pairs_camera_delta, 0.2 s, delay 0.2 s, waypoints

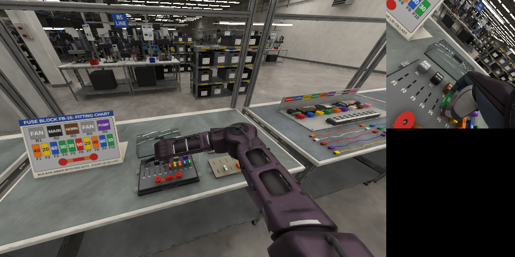R -141 170 636, 0 81 58, -26 -56 79, 14, tips 13 21 104, 12 56 105, 6 38 53, -8 36 47, -18 35 42. Base. Head -14 35. Camera 596, 0 -81 -58

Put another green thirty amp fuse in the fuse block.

position x=-3 y=+14 z=+9 rotation rx=-0.3 ry=-0.2 rz=+0.1 grip=-13 thumb thumb_x=+3 thumb_y=+29 thumb_z=-11 index index_x=+6 index_y=-29 index_z=-13 middle middle_x=+0 middle_y=+0 middle_z=+0 ring ring_x=+0 ring_y=+0 ring_z=+0 little little_x=+0 little_y=-1 little_z=+1 | base forward=+0 left=+0 turn_left=+0.0 | head pan=-0.1 tilt=+0.0
